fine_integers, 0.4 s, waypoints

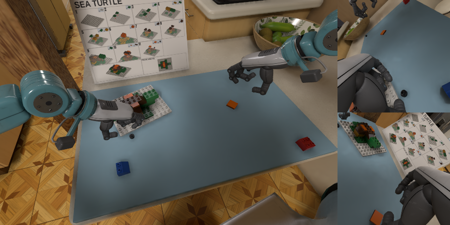R 430 -379 136, 0 0 -100, 91 43 0, 26, tips 16 19 106, 16 76 108, 6 44 74. L 473 -15 65, -1 0 -100, -8 100 0, 26, tips 16 -19 106, 17 -75 107, 7 -44 73. Base. Head -24 52. Camera 198 -30 471, 56 -25 -79, -41 -91 0
43015,-37927,13629,16817,26477,-39,2592,1620,1869,10618,1630,7571,10791,595,4351,7393,47283,-1463,6471,1317,-31334,-45,2595,1646,-1854,10633,1682,-7495,10746,655,-4404,7265,0,0,0,-4188,9091

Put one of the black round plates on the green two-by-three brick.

43012,-37930,13622,16818,26475,-52,2597,1623,1864,10616,1627,7577,10785,571,4365,7386,46007,-723,4974,1236,-31398,-10,2602,1638,-1849,10631,1676,-7529,10701,656,-4327,7397,-13,4,1,-4188,9086
